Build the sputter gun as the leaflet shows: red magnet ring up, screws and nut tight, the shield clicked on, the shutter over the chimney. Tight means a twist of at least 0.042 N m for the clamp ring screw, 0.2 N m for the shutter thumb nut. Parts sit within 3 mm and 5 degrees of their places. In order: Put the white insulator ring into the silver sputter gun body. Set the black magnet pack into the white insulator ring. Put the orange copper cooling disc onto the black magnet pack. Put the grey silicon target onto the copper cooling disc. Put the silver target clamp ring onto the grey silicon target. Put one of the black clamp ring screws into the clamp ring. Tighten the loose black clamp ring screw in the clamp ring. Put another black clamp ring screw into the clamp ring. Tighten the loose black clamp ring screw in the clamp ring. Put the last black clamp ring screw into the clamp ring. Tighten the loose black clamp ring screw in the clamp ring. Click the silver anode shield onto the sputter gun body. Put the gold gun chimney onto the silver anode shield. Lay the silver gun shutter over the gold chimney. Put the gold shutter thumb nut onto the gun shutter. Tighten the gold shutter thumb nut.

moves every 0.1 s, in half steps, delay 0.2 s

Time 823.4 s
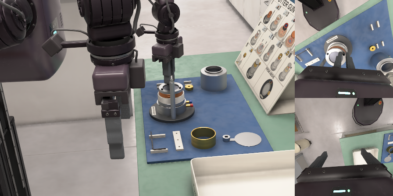C527 R482598403500600500503500600110e407514412 L505649564500600500540500592012e476554627

L498500502498480500500
hold
hold
L497498503500500500488
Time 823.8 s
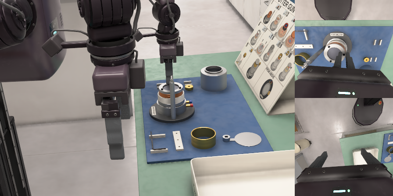C527 R482598403500600500503500600110e407514412 L505649564500600500503500600012e476555627

hold
L498498500
hold
hold
hold
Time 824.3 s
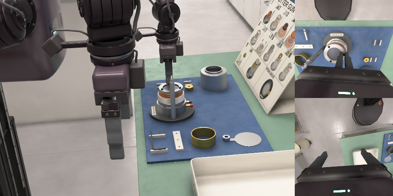C527 R482598403500600500503500600110e407514412 L505649564500600500503500600005e476554627

L498500502500508500500
L498500502500546500500e503490493
L498500502500588498500
L498500502500604498500
